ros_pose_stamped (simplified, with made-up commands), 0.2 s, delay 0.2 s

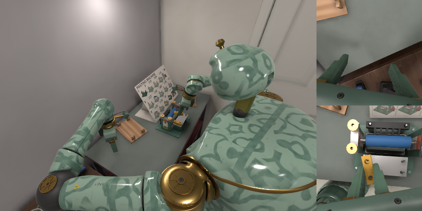R 439 -144 950, 25 19 -95, 58 -81 -1, 16. L 498 252 951, 1 0 -100, -93 36 0, 80. Base. Camera 4 371 1514, 62 -50 -61, -65 -76 -3
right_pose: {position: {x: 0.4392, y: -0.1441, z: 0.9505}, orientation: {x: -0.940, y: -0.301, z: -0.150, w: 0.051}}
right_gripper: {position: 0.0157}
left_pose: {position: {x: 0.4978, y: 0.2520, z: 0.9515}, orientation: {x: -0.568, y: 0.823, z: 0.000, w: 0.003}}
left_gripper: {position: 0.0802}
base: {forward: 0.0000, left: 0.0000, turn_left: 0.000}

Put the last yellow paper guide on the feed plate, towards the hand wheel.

right_pose: {position: {x: 0.4634, y: -0.2189, z: 0.9281}, orientation: {x: -0.971, y: -0.182, z: -0.153, w: 0.029}}
right_gripper: {position: 0.0093}
left_pose: {position: {x: 0.4979, y: 0.2523, z: 0.9514}, orientation: {x: -0.568, y: 0.823, z: 0.000, w: 0.003}}
base: {forward: 0.0000, left: 0.0001, turn_left: 0.000}
